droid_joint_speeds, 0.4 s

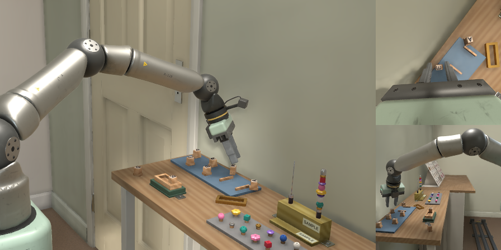R joints -39 68 -55 67 36 50 43, 746 75 63, 29 -32 -90, -74 -67 0, 32. Torso joints 494. Camera -218 -1070 622, 54 78 -30, 83 -56 3

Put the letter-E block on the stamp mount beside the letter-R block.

[0.01, 0.05, 0.04, 0.02, 0.02, -0.08, 0.01, 0.71, 0.000]
